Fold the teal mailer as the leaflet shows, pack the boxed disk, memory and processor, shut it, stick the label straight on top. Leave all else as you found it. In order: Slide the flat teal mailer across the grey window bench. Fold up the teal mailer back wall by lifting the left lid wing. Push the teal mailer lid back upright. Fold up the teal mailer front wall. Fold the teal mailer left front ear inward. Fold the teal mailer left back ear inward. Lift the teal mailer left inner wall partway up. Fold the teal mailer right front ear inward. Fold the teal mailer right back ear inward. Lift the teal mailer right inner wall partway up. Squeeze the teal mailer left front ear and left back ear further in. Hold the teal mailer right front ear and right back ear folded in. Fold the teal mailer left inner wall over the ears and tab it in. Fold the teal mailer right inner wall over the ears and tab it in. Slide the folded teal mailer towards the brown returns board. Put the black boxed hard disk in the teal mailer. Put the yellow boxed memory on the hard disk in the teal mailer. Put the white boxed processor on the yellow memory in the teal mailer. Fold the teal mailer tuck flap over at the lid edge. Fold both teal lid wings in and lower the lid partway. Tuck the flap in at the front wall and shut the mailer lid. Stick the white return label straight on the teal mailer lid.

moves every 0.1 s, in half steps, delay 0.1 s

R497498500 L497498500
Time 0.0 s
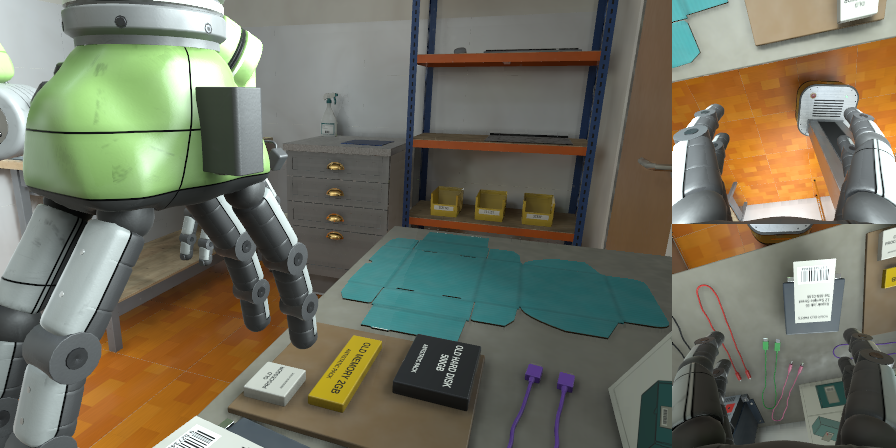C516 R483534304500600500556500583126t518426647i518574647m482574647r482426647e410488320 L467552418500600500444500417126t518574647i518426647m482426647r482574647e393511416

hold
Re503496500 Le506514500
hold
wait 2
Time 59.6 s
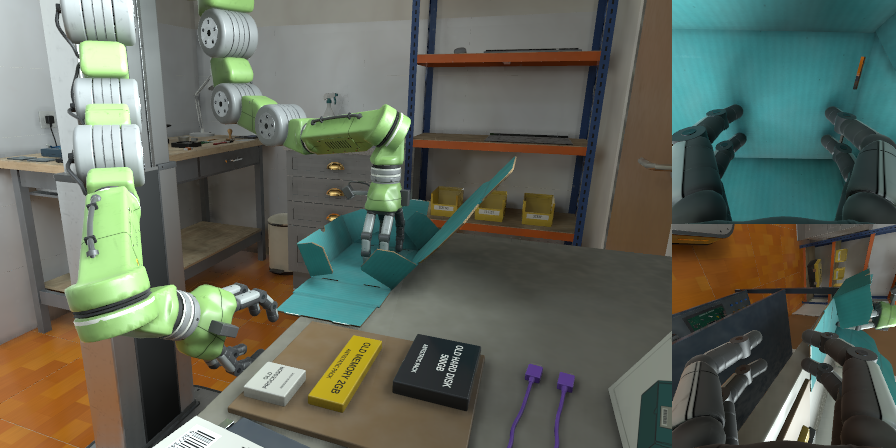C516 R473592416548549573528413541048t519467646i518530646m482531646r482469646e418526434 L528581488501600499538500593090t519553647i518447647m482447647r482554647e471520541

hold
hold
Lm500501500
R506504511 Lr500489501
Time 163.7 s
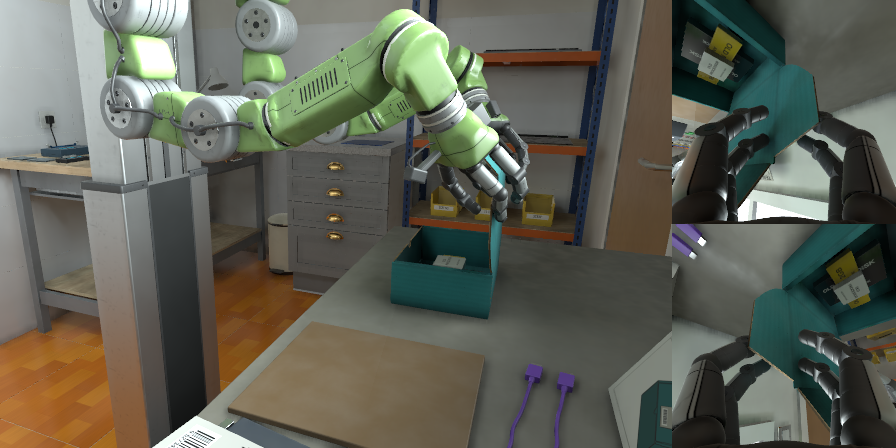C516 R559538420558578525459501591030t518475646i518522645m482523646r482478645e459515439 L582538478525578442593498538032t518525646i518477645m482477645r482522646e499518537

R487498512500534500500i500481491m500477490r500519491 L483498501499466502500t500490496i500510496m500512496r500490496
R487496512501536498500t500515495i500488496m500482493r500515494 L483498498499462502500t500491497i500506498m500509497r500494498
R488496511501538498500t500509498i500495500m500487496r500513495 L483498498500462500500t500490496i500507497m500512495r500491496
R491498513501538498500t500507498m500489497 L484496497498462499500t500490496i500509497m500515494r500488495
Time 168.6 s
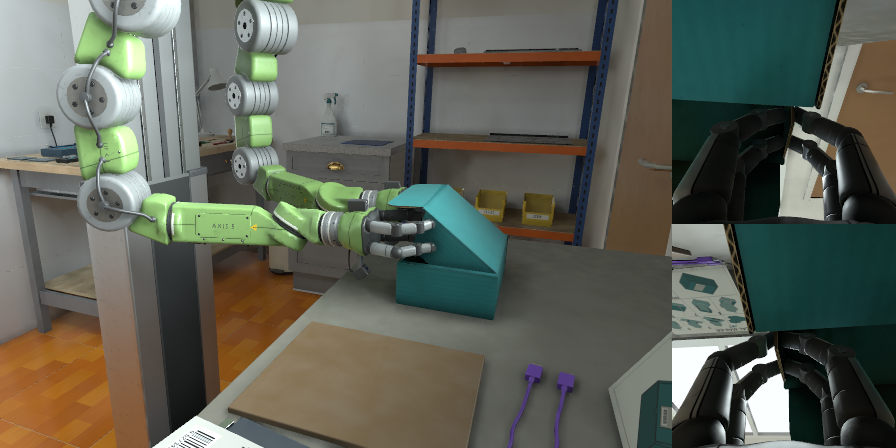C516 R540555434591493459541495591000t518489644i518502639m482505642r482492642e407547457 L560555482593493465536505593002t518513644i518495640m482493642r482510643e451547561

L475504513504502501500r500499499
L453504523509504505500
L440502530510504506500
L445500537509504508500t500504502i500488507m500492504r500507504
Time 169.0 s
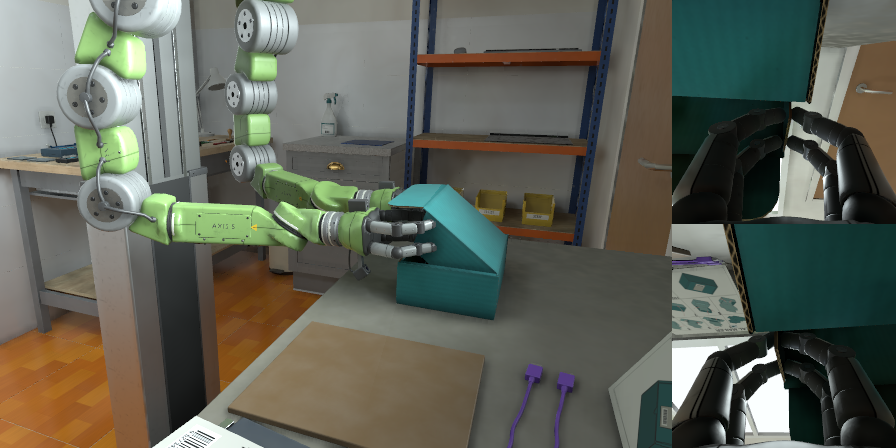C516 R540555434591493459541495591000t518489644i518502639m482506642r482492642e407547457 L556556484593496463537503593004t518514644i518494640m482490643r482510643e448545566

L484504558509502513500i500489507
L527504579511502520500i500491505
L542496565513502522500
L534484537514502520500
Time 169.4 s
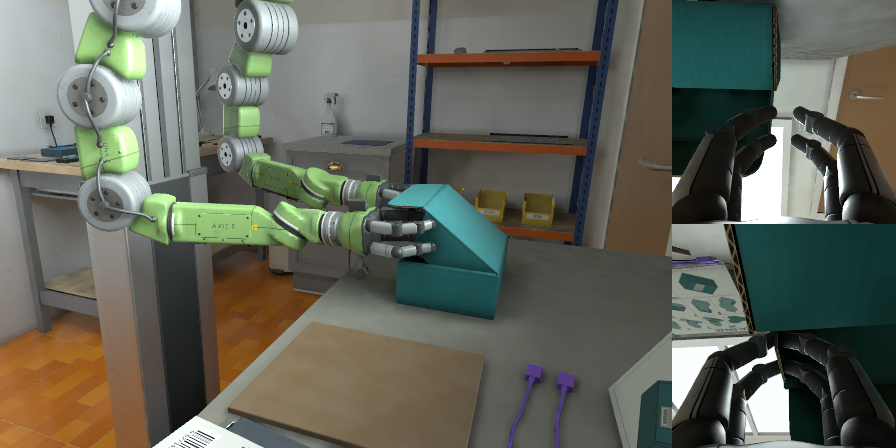C516 R540555434591493459541495591000t518489644i518502639m482506642r482492642e407547457 L553557498592510461539500592018t518517646i518483646m482483646r482517646e436537569

Rt501507497e500502500 L530480521517502520500t500501500i500498500m500498500r500502500e503426466
Ri499479485e500504500 L532472512520502520500e515434468
L531468503521504521500e525460471
L531466495526506525500t500502500i500498500m500498500r500502500e535484472
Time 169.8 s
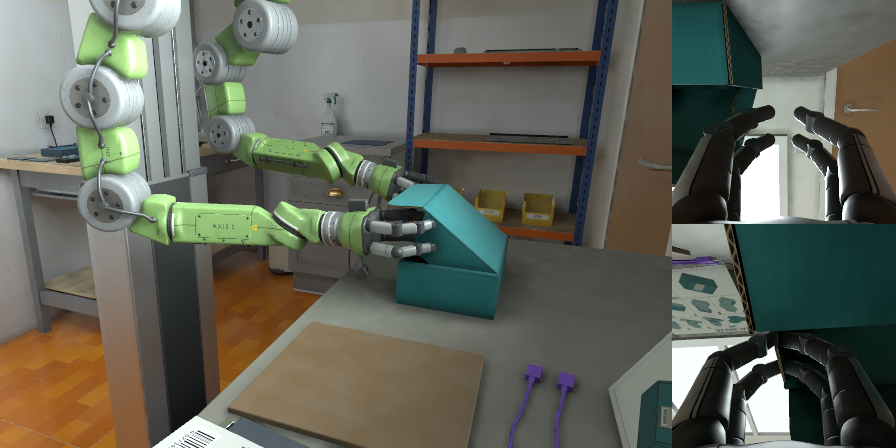C516 R540555434591493459541495591000t519489644i518502639m482506642r482492642e407547457 L559553502588528463540494591021t518518646i518482646m482481646r482519647e438524562

Rt500507497 L528466492526506528500m500499500r500501500e545502470
L522464490529510525500t500502500i500498500m500498500r500502500e550510469
L513464488531514522500e553512472
L503464481532518518500t500502500i500497500m500497500r500503500e552512474
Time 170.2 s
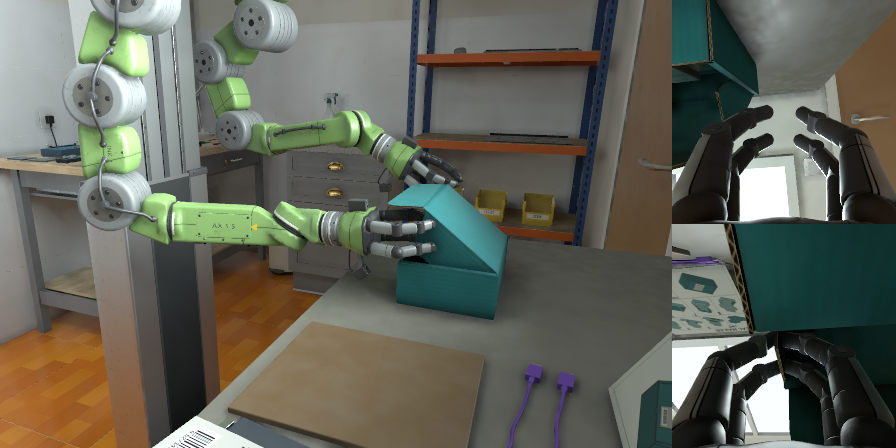C516 R540555434591493459541495591000t518489644i518502639m482506642r482492642e407547457 L564548501581547465546486588024t518520646i518480646m482480647r482520647e445525558

L491470477532520512500i500498500m500499500r500501500e544506480
L485470474532522509500t500503500i500497500m500497500r500503500e540498482
L484470476530524508500t500501500i500499500m500499500r500501500e537488482
Re500498500 L483468474530524508500t500503500i500497500m500497500r500503500e538480480
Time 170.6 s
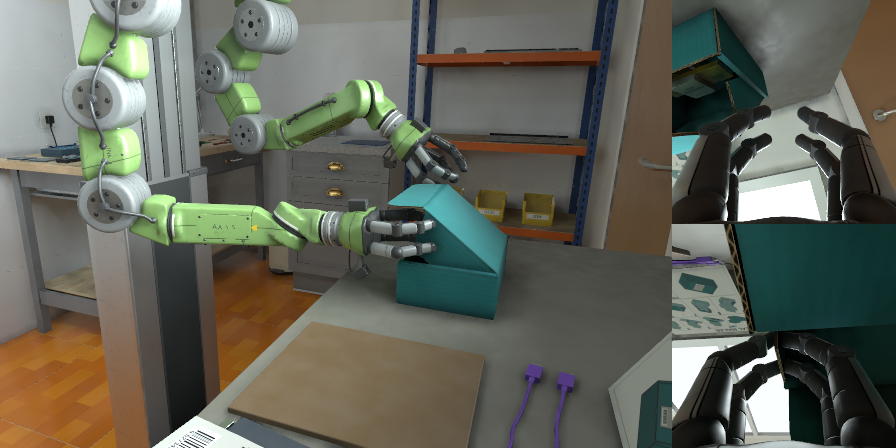C516 R540555434591493459541495591000t518489644i518502639m482506642r482492642e407547457 L562541496570563467561471574030t518523646i518477647m482477647r482523647e456526553

L483470474532524509500t500501500i500499500m500499500r500501500
L484470473532524509500t500503500i500497500m500497500r500503500e545484473
L484470473530524508500t500501500i500499500m500499500r500501500e547490467
L482470472532524506500t500503500i500497500m500497500r500503500e546492466
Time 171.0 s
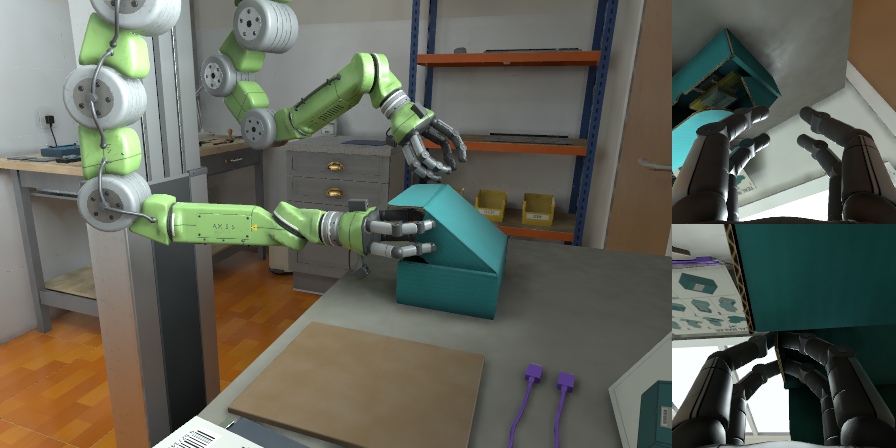C516 R540555434591493459541495591000t518489644i518502639m482506642r482492642e407547457 L559536491562572470572461557033t518525646i518475647m482476647r482524647e462523549

L482472469530524505500e541490464
L477480462528526501500
Rt501506498 L472490452525528495500
L469498444523530491500
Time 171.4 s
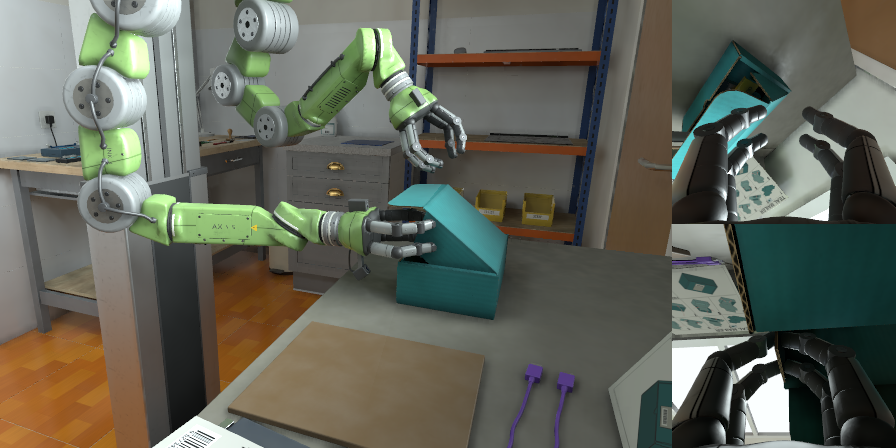C516 R540555434591493459541495591000t518489644i518502639m482506642r482492642e407547457 L555531484556580476581453535039t518527646i518473647m482473647r482527647e470521542

L467500440522532487500
L467502440522532487500
L467502440520532486500
L467502440519530487500
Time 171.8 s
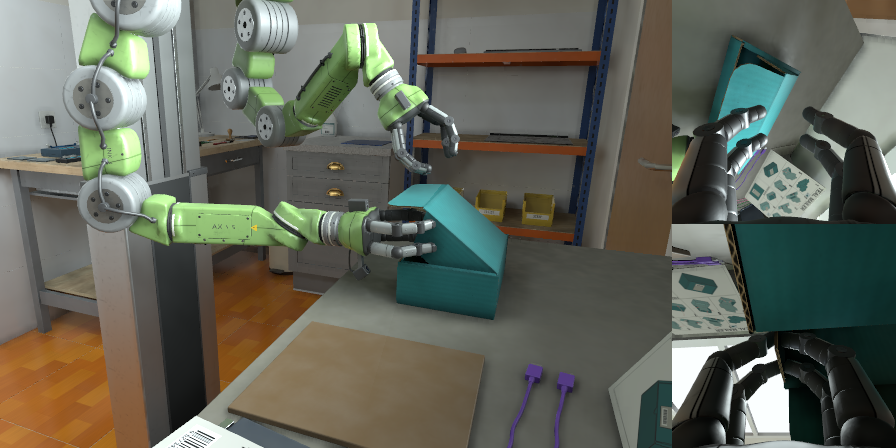C516 R540555434591493459541495591000t519489644i518502639m482506642r482492642e407547457 L548530471557579477581442504039t518528646i518473647m482473647r482527647e471521537

L467502440519530487500
L469508441520530489500
L470512443519530487500
L480522459513522491500
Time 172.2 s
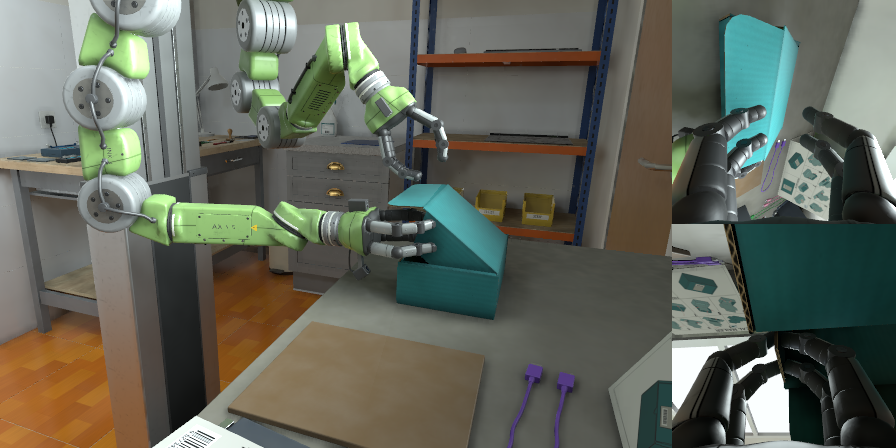C516 R540555434591493459541495591000t519489644i518502639m482506642r482492642e407547457 L542531460559577476575437482039t518528646i518473647m482473647r482527647e472521533

L490530481
L500526497
L500512500
hold
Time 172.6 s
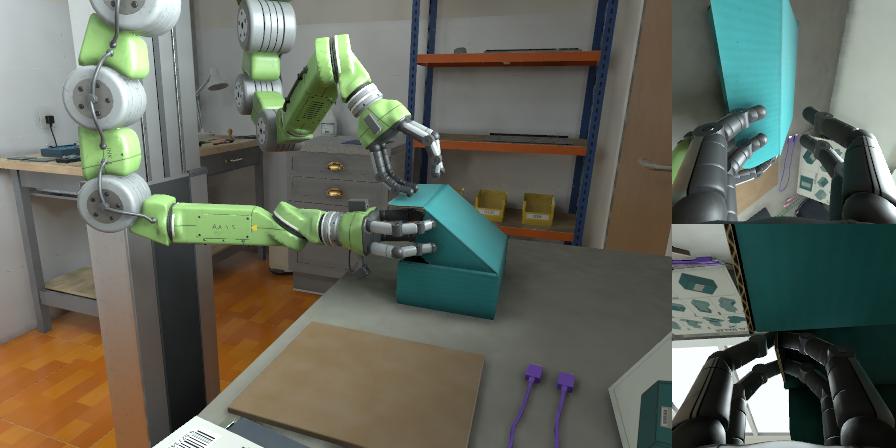C516 R540555434591493459540495591000t519489644i518502639m482506642r482492642e407547457 L540536454560576475570435471039t518528646i518473647m482473647r482527647e471523531

L499500502500502500500
hold
L499498502500500500500
hold
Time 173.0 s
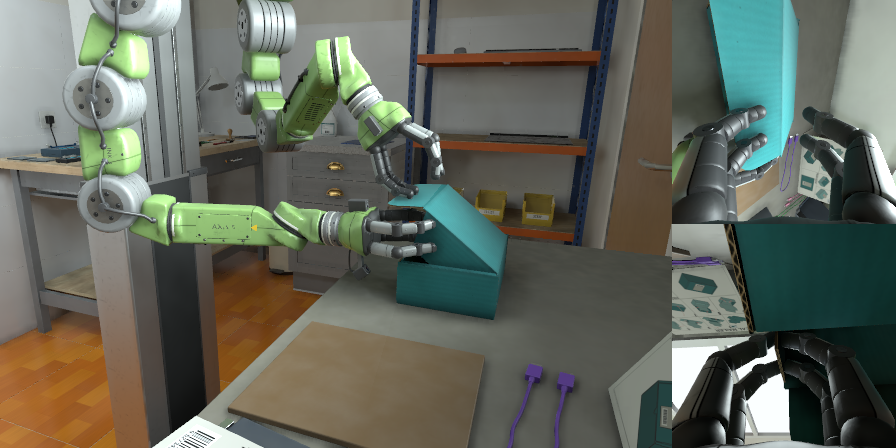C516 R540555434591493459540495591000t519489644i518502639m482506642r482492642e407547457 L540537454560576475570435470039t518528646i518473647m482473647r482527647e471523532

R499500502500500500500
hold
Rt500507497
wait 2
R499498502500500500500
hold
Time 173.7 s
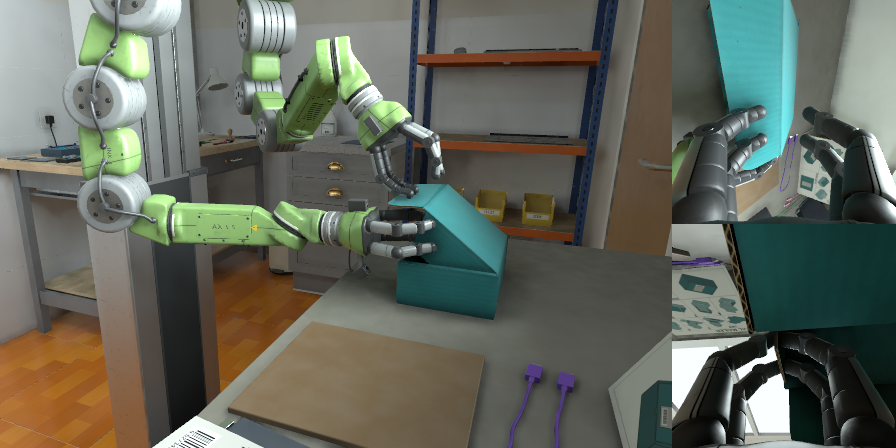C516 R540555434591493459540494591000t518489644i518502639m482506642r482492642e407547457 L540537454560576475570435470039t518528646i518473647m482473647r482527647e471523532

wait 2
Rt500504498i500487491m500496499r500517489
Rt500501500i500498499m500499500r500503499
Rt500499500i500501500m500501500r500499500
Rt500498500i500501500m500502500r500499500
Rt500498500i500501500m500502500r500499500
Ri500501500
R490500505499500502500
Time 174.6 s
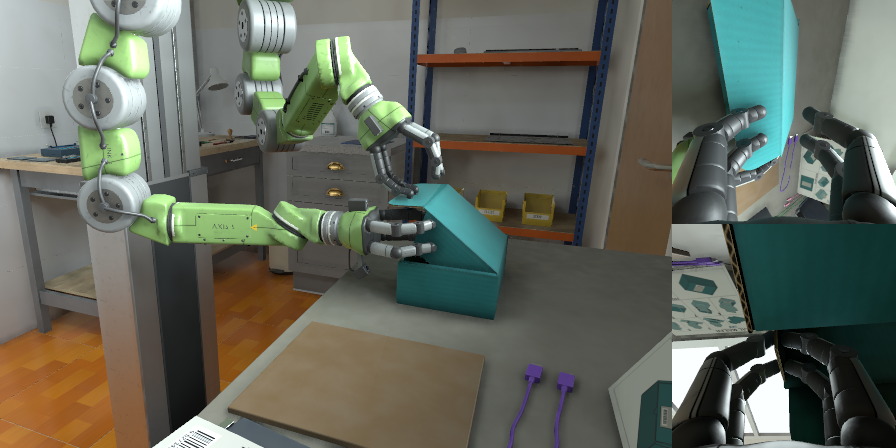C516 R540555434591493459540494591002t518486645i518505640m482508642r482490643e407547457 L540537454560576475570435470039t518528646i518473647m482473647r482527647e471523532

R465504512496498507500m500501500r500500499
R443506520496496510500
R434504525496496510500
R438502504500496513500t500497502i500512507m500509504r500493504
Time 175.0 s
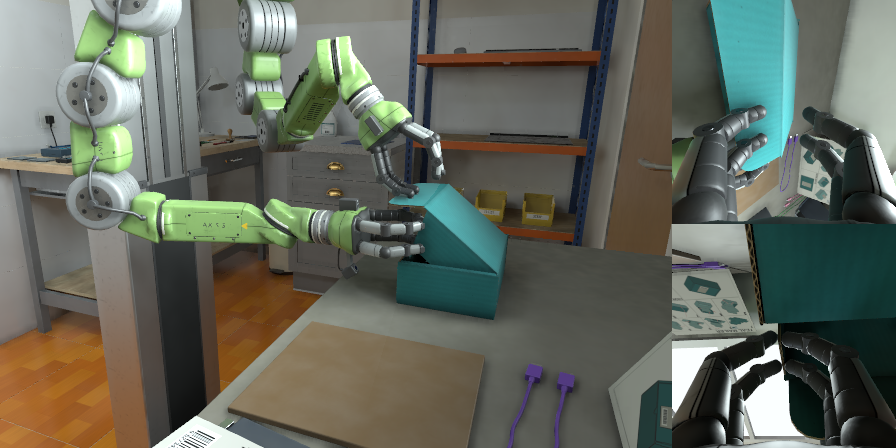C516 R533556437592497461539498592004t518486645i518506640m482509642r482490642e398544455 L540537454560576475570435470039t518528646i518473647m482473647r482527647e471523532

R451504455504498520500 L499500502
R470504421507500522500t500497501
R491500431510500522500r500497501
R507496453510500522500t500499500
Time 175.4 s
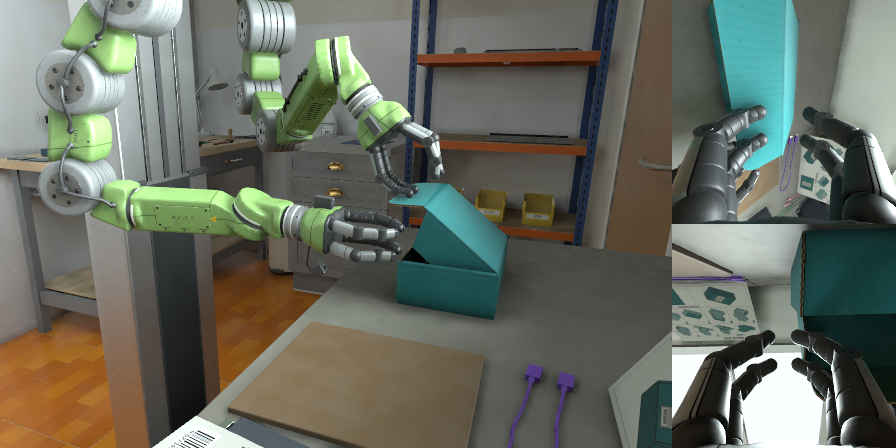C516 R524557429592509462538500592017t518483646i518516646m482517646r482484646e391540461 L540537454560576475570435470039t518528646i518473647m482473647r482527647e471523532

R516494463509500523500t500498500i500502500m500502500r500498500
R526490464509502529500i500502500e551448502
R536490468514500533500t500497500i500503500m500503500r500497500
R544494474517498536500e570504486 Le500496500
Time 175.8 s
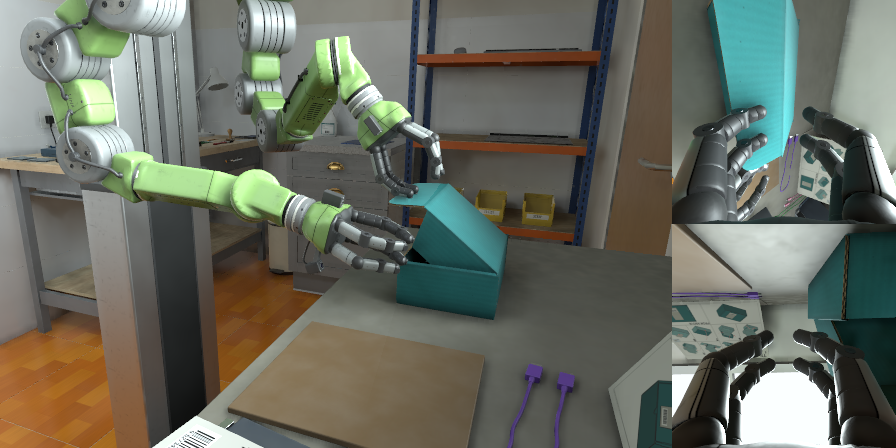C516 R528557419588530463539500592022t518481646i518519647m482519646r482481646e402527465 L540537454560576475570435470039t518528646i518473646m482473647r482527647e471522532

R544500474517496536500t500497500i500503500m500503500r500497500e578514480
R545502475517496536500e587512472
R548504475518496537500t500498500i500503500m500503500r500497500
R548508475520496535500
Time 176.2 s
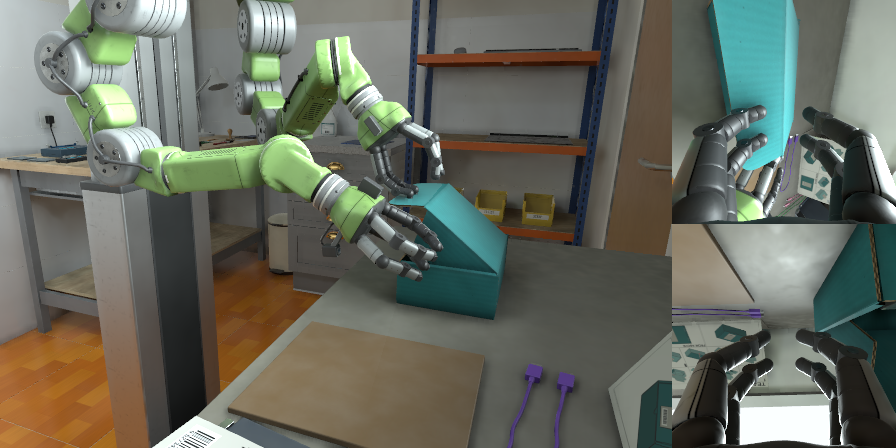C516 R537559414578555470537499593028t518478646i518522647m482522646r482478646e419528460 L540537454560576475570435470039t518528646i518473646m482473647r482527647e471522532

R548508475520494535500t500498500i500503500m500503500r500497500
R547508477520494535500
R549508477520494535500t500496500i500504500m500503500r500497500
R555510476520496535500i500503500m500503500
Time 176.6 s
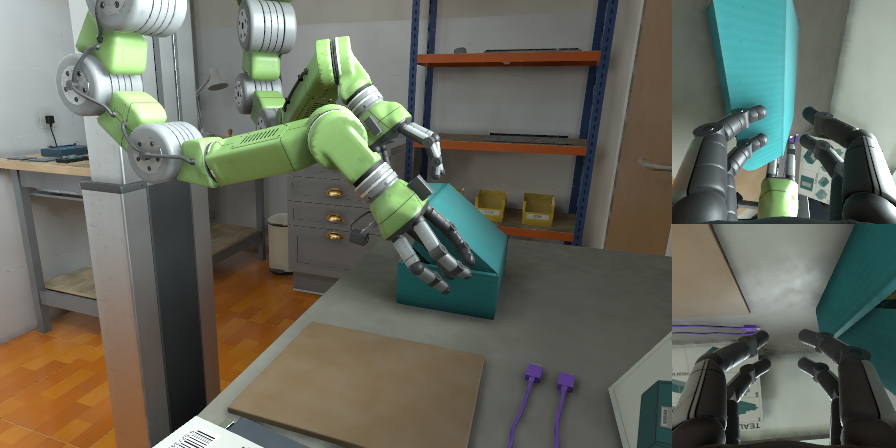C516 R546561409565574480535495594032t518476646i518524647m482524646r482476646e435525453 L540537454560576475570435470039t518528646i518473646m482473647r482527647e471522532

R564508478521496534500t500497500i500503500m500503500r500497500
R571508485522496532500t500496500i500504500m500504500r500496500
R576506489522496527500t500498500i500502500m500502500r500498500
R575504496522496524500t500495500i500505500m500505500r500495500
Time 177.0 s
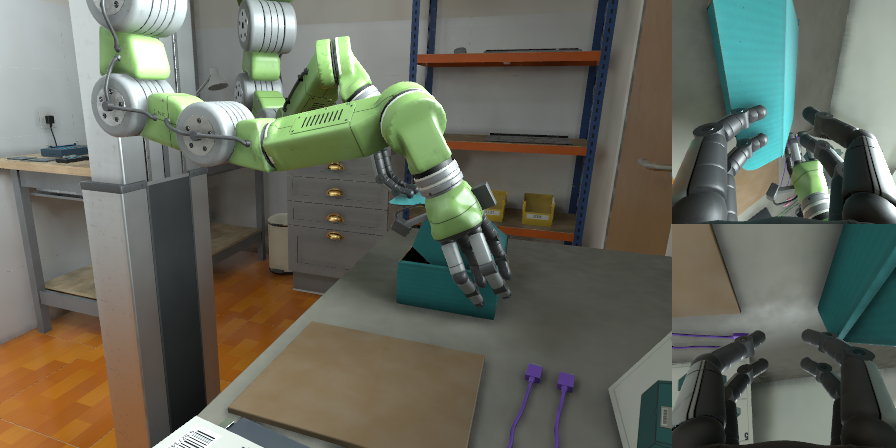C516 R560565405543590496533488593042t518471646i518529647m482528646r482472646e466512439 L540537454560576475570435470039t518528646i518473646m482473647r482527647e471522532

R571504503520496523500e616434452 Le501498498
R563504525520496520500
R550508562518496516500
R538508594518496510500
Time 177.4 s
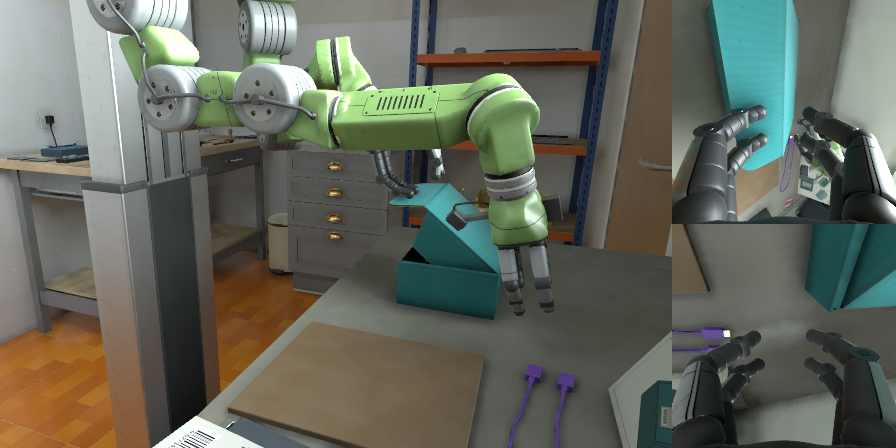C516 R573567408528595511533479592049t518467646i518533647m482532646r482468646e486499432 L540537454560576475570435470039t518528646i518473646m482473647r482527647e471522532

R532514610518498507500
R527510594515498505500
R515506556
hold
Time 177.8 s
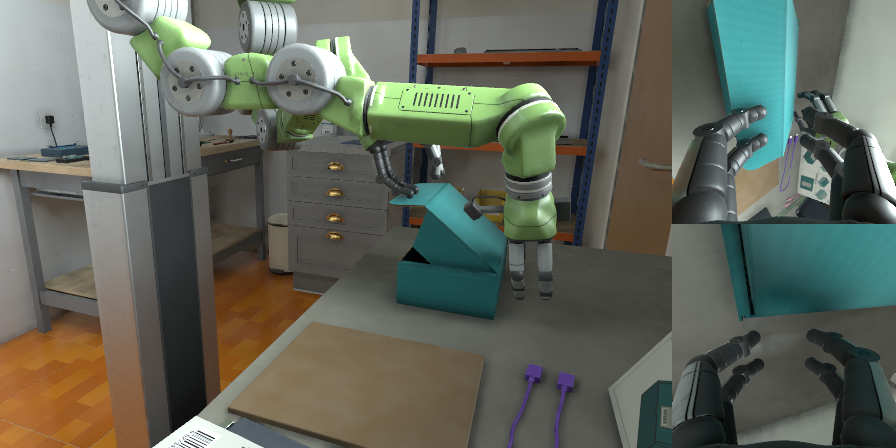C516 R580570428522595522533471590050t518467646i518533647m482533646r482468646e493496437 L540537454560576475570435470039t518528646i518473646m482473647r482527647e471522532

R497500500500500500500
hold
hold
hold
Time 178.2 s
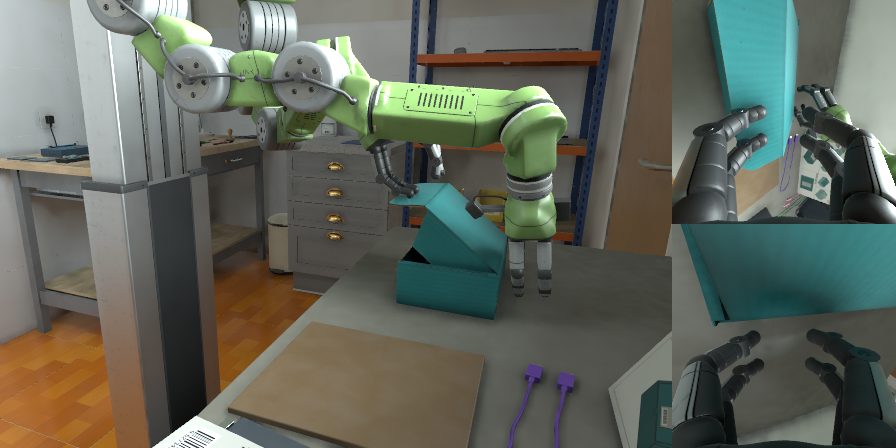C516 R580570429522595522533471590050t518467646i518533647m482533646r482468646e493496437 L540537454560576475570435470039t518528646i518473646m482473647r482527647e471522532

hold
R497496500
hold
hold
hold
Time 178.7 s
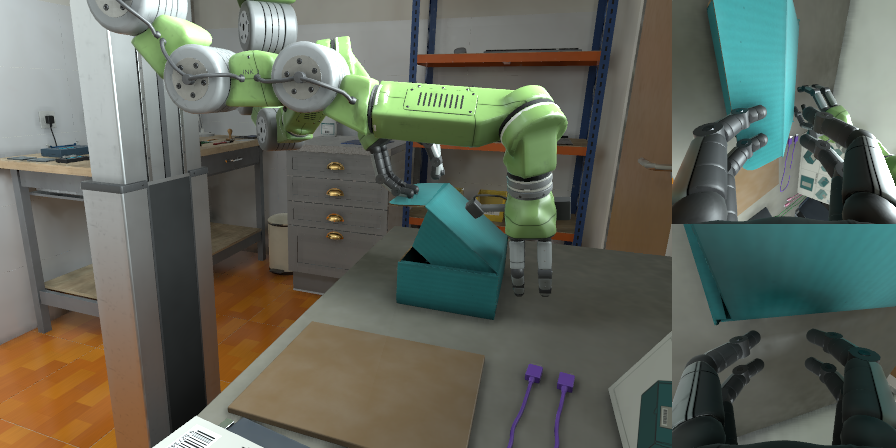C516 R580570428522595522533471590050t518467646i518533647m482533646r482468646e493496437 L540537454560576475570435470039t518528646i518473646m482473647r482527647e471522532

R486498507 Lm500499500
R475498510e478524507
R468498512e470534511
R471498512e474530509 L497500503
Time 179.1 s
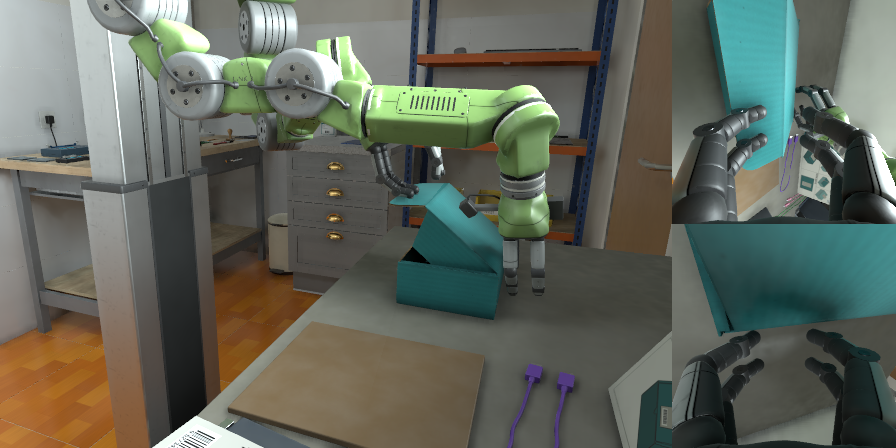C516 R577570429522595522533471590050t518467646i518533647m482533646r482468646e490498438 L540537454559576475570435470039t518528646i518473646m482473646r482527647e471522532

R479498509 L497512503502500504500
L496524505503500508500
L500532503503500508500
L504534501502500507500
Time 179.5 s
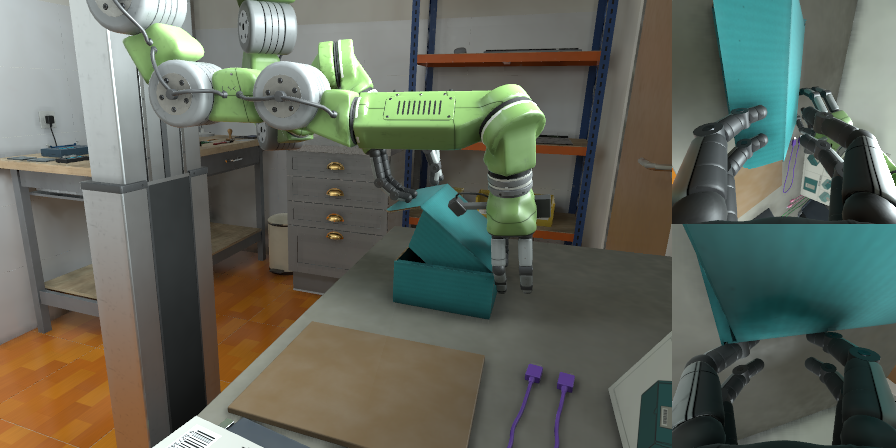C516 R574569431522595522533471590050t518467646i518533647m482533646r482468646e486502439 L539541455556579476573439469038t518528646i518473646m482473646r482527647e471522532

L508532499503500505500m500499501
L511532496503500505500i500499501
L517530496502500504500
L521530494502500504500
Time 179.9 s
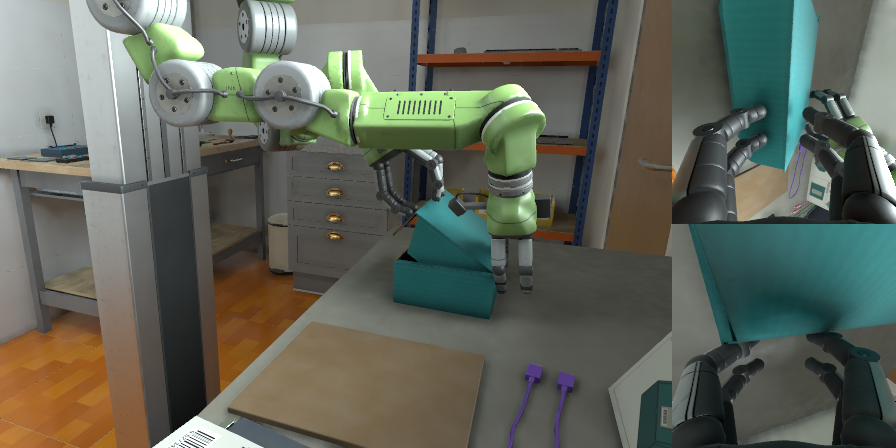C516 R574569431522595522533471590050t518467646i518533647m482533646r482468646e486502439 L541546454553582478575443468040t518528646i518472647m482472646r482527647e472522531

L522526493
Rt501501500 L519528493498500496500
L508530497493498486500m500502500
Ri500501499 L495534503491498477500i500502500m500503500
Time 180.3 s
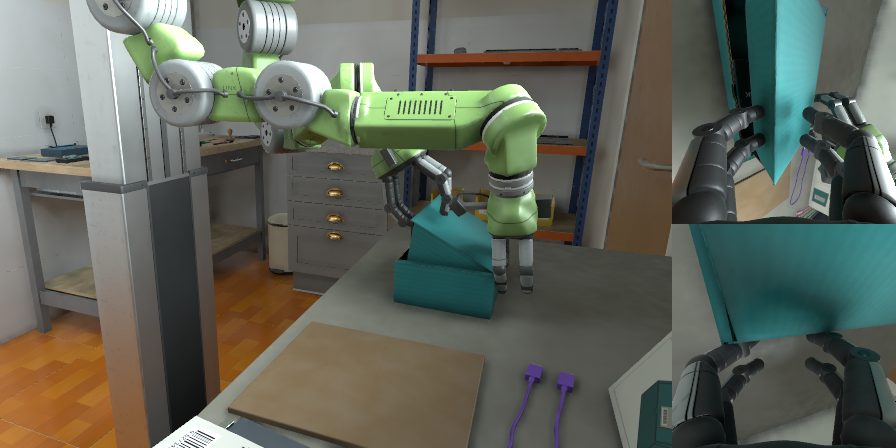C516 R574569430522595522533471590050t519467646i518533647m482533646r482468646e486502439 L544552453552582478576443468041t518528646i518471647m482470647r482527647e474523530

L486532507488500471500
L482526508488500471500i500503499m500504500
Rt500500501 L486516507492500482500
L495508503497500492500
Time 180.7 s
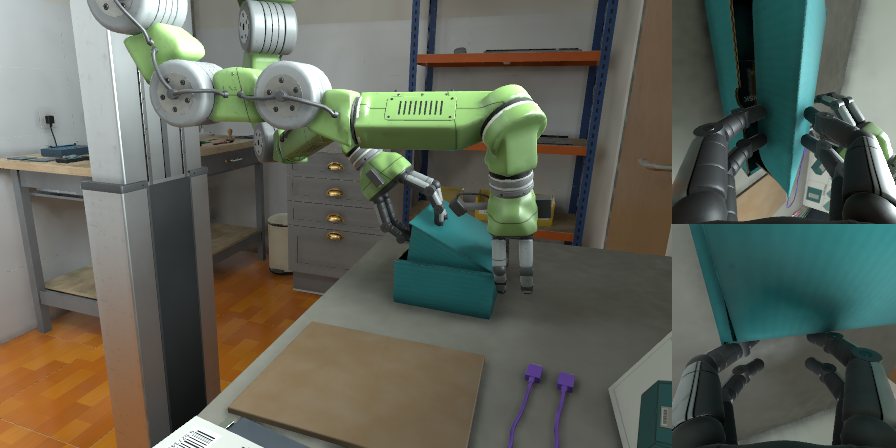C516 R574570431522595522533471590050t519467646i518533646m482533646r482468646e486502439 L542558454566570473565429473040t518529647i518473647m482473647r482529647e468529538

Lt501498500
Rt499501500i500501501 L500500500t501497500r500497499
R498496499 L500498500500500500500
R503480487500502500500e508498491 L497496503505502512500t500497499
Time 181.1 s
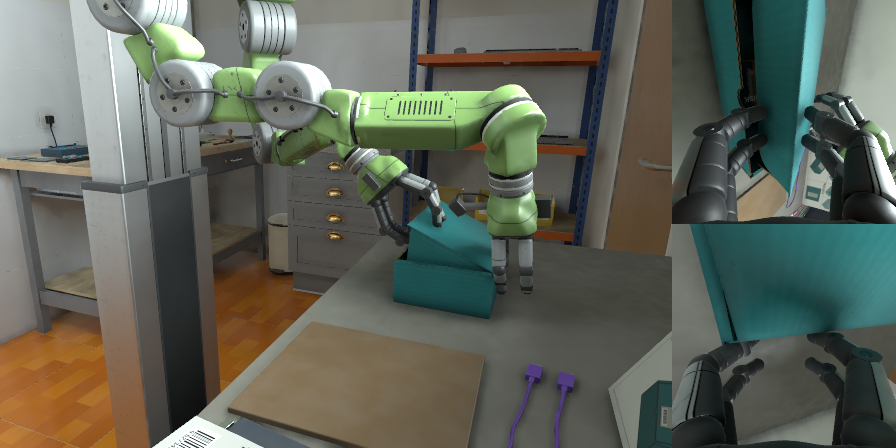C516 R574569430522595522533471590050t518467647i518534647m482533646r482468646e486502439 L542558454566569472564428473039t519529647i518473646m482473647r482529647e467530539

R508462472e514492483 L495494506512502526500t500497499
R513450461500504500500t500500499i500499500 L492492506514502533500t500496499r500497499
R508452457501506498500i500498500 L492494506515502534500i500501500r500496499
R484452442507516495500e485494471 L491498508515502534500t500496499i500502500m500504499r500497499e518484476
